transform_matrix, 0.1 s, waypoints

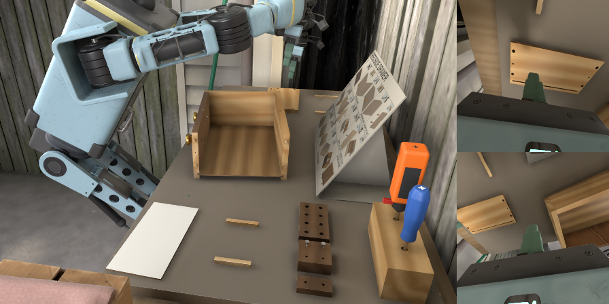R 572 5 236, -15 3 -99, -21 -98 0, 0. L 626 274 114, -15 3 -99, -19 -98 0, 0. Base. Camera 417 -1223 551, -2 89 -46, 100 2 0
right matrix: 0.966 -0.207 -0.152 0.572 -0.206 -0.978 0.028 0.005 -0.154 0.004 -0.988 0.236; gripper: 0.000
left matrix: 0.970 -0.195 -0.147 0.626 -0.193 -0.981 0.028 0.274 -0.150 0.002 -0.989 0.114; gripper: 0.000
base: 0.000 0.000 0.000

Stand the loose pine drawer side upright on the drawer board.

right matrix: 0.966 -0.211 -0.150 0.572 -0.210 -0.977 0.024 0.004 -0.151 0.009 -0.988 0.236
left matrix: 0.971 -0.190 -0.147 0.625 -0.187 -0.982 0.028 0.273 -0.150 0.000 -0.989 0.115
base: 0.003 0.026 0.020
